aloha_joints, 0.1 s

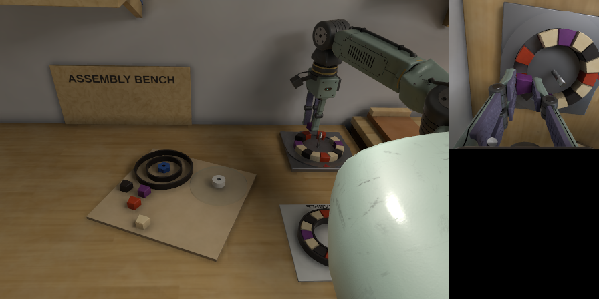R joints 33 111 -99 58 113 -94 107, 866 -41 71, 0 0 -100, -99 -12 0, 21. Torso joints 611. Base. Camera 44 261 543, 82 -5 -57, -4 -100 3
[0.582, 1.946, -1.724, 1.011, 1.972, -1.647, 1.867, 0.18, 0.611, 0.000, 0.000, 0.000]

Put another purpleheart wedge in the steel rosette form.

[0.580, 1.937, -1.740, 0.988, 1.965, -1.634, 1.964, 0.14, 0.611, 0.000, 0.000, 0.000]
